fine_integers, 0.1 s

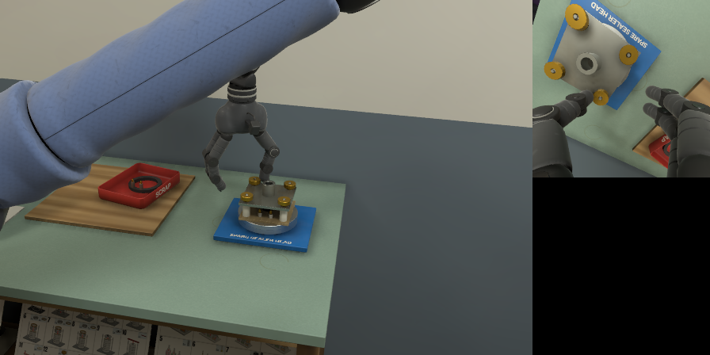R 473 -658 107, 1 0 -100, -16 99 0, 81, tips 0 -56 177, 15 48 178, -15 48 178. Base. Camera -600 -508 620, 89 -17 -43, -17 -98 4
47264,-65776,10667,-2561,31244,-24,8121,0,-5589,17707,1517,4778,17821,-1517,4786,17801,0,0,0

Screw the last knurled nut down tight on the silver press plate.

45048,-65353,10610,-2469,31292,-4,7811,0,-5236,17713,1517,4784,17841,-1517,4778,17808,0,12,2
